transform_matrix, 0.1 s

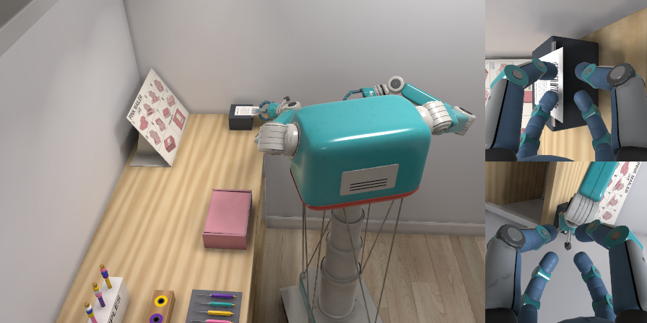R 439 -130 1055, 14 90 -41, 61 25 75, 27, tips 0 -21 123, 20 0 123, 0 20 123, -20 0 123. L 671 206 927, 73 58 -37, 40 -80 -45, 28, tips 0 21 123, 20 0 124, 0 -21 123, -21 0 123. Base. Camera -1194 543 2196, 76 -9 -64, -16 -99 -5
right matrix: -0.780 0.609 0.142 0.439 0.357 0.248 0.901 -0.130 0.513 0.754 -0.411 1.055; gripper: 0.027; thumb: 0.000 -0.021 0.123; index: 0.020 0.000 0.123; middle: 0.000 0.020 0.123; ring: -0.020 0.000 0.123
left matrix: 0.558 0.398 0.728 0.671 -0.183 -0.797 0.575 0.206 0.809 -0.454 -0.372 0.927; gripper: 0.028; thumb: 0.000 0.021 0.123; index: 0.020 0.000 0.124; middle: 0.000 -0.021 0.123; ring: -0.021 0.000 0.123
base: 0.000 0.000 0.000

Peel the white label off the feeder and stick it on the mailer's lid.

right matrix: -0.780 0.609 0.142 0.438 0.357 0.248 0.901 -0.130 0.513 0.754 -0.411 1.055; gripper: 0.028; thumb: 0.000 -0.021 0.124; ring: -0.021 0.000 0.123
left matrix: 0.559 0.397 0.728 0.675 -0.182 -0.798 0.575 0.220 0.809 -0.454 -0.373 0.925
